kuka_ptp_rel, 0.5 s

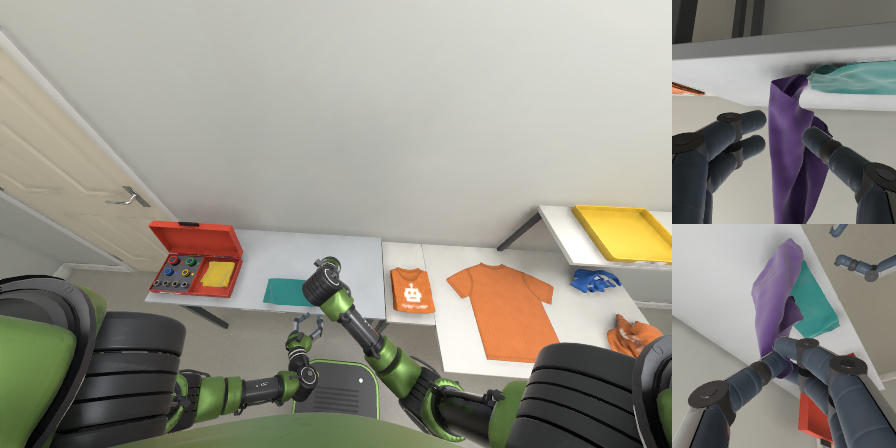R joints -51 -2 113 -38 -83 -96, 416 95 292, 22 31 -92, -87 50 -4, 0, tips 0 -5 145, 12 1 147, -12 2 147. L joints -76 -27 81 -66 -87 19, 319 117 94, 85 -26 -47, 29 96 1, 30, tips 0 24 145, 12 -23 146, -12 -23 147. Torso joints 840. Base. Camera 105 7 1036, 59 5 -81, 8 -100 0

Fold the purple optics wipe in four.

R: PTP_REL {A1 1.29, A2 0.92, A3 -0.46, A4 3.81, A5 3.97, A6 -13.50}
